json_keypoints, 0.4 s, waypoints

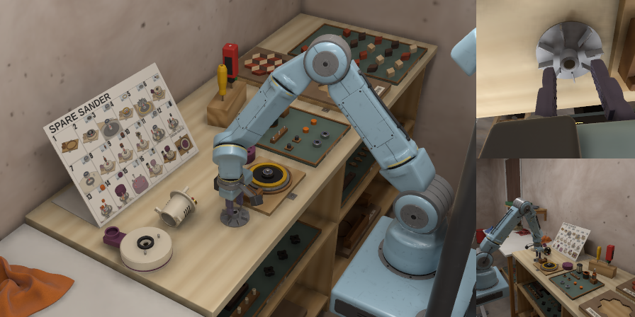R 511 139 861, 0 0 -100, 0 -100 0, 36. Base. Camera -183 1172 1948, 44 -67 -60, -84 -54 -1
{"arm": {"points": [510.2, 139.0, 980.9, 510.5, 167.1, 860.9, 510.7, 110.6, 861.0]}, "base": [0.0, 0.0, 0.000]}

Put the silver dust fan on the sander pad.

{"arm": {"points": [509.9, 133.6, 968.4, 509.9, 161.8, 848.4, 510.2, 105.3, 848.4]}}
